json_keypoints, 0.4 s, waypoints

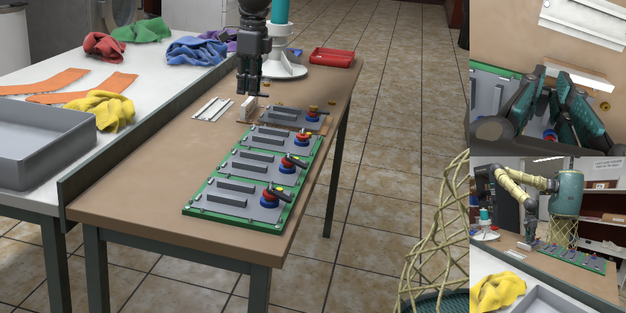R 623 -379 97, 0 0 -100, -58 -82 1, 18. Camera 1073 864 515, -29 -86 -42, -95 30 5
{"arm": {"points": [623.1, -378.0, 216.6, 633.6, -363.1, 96.5, 611.8, -393.9, 96.7]}}

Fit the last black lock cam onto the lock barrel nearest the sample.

{"arm": {"points": [576.0, -243.2, 215.8, 581.1, -234.9, 95.7, 569.6, -251.2, 95.8]}}
